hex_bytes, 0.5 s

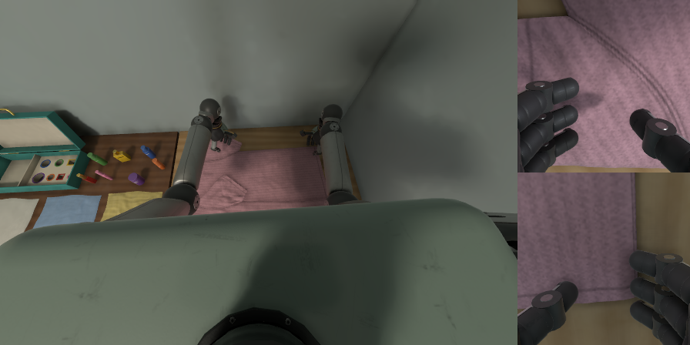R 279 747 466, 0 100 -1, -5 1 100, 41, tips 0 -30 145, 23 28 146, 0 29 147, -23 28 147. L -184 731 472, -1 100 -3, -46 -3 -89, 40, tips 0 30 145, 23 -28 147, 0 -28 146, -23 -27 146. Base. Head -4 66. Camera 787, 0 91 40, 100 0 0

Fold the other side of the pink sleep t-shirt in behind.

80A80381B80181D7FFADE8008008008008008008008008008008008006E16087D08517F2884AD2800800800800800800800800800800800800800800800800800
